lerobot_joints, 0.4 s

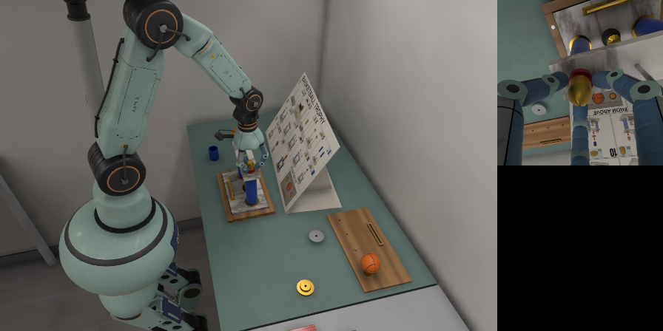R joints -18 14 127 -4 33 -22, 347 118 202, 0 0 -100, 72 69 0, 31, tips 0 -23 146, 20 12 147, -20 12 147. Torso joints 291. Base. Camera 173 -779 1010, 14 73 -66, 97 -22 -4
{"j1.pos": -18.3, "j2.pos": 14.3, "j3.pos": 126.8, "j4.pos": -4.0, "j5.pos": 32.5, "j6.pos": -22.3, "grip.pos": 21, "thumb_x.pos": 0.0, "thumb_y.pos": -23.1, "thumb_z.pos": 146.5, "index_x.pos": 20.3, "index_y.pos": 11.8, "index_z.pos": 146.9, "middle_x.pos": -19.9, "middle_y.pos": 11.8, "middle_z.pos": 146.7, "t1.pos": 291.2, "forward.pos": 0.0, "left.pos": 0.0, "turn_left.pos": 0.0}

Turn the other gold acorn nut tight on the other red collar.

{"j1.pos": -18.3, "j2.pos": 14.2, "j3.pos": 126.7, "j4.pos": -3.8, "j5.pos": 32.6, "j6.pos": -77.9, "grip.pos": 21, "thumb_x.pos": 0.0, "thumb_y.pos": -22.3, "thumb_z.pos": 146.4, "index_x.pos": 20.2, "index_y.pos": 11.8, "index_z.pos": 146.9, "middle_x.pos": -20.1, "middle_y.pos": 11.1, "middle_z.pos": 146.6, "t1.pos": 291.2, "forward.pos": 0.0, "left.pos": 0.1, "turn_left.pos": 0.0}
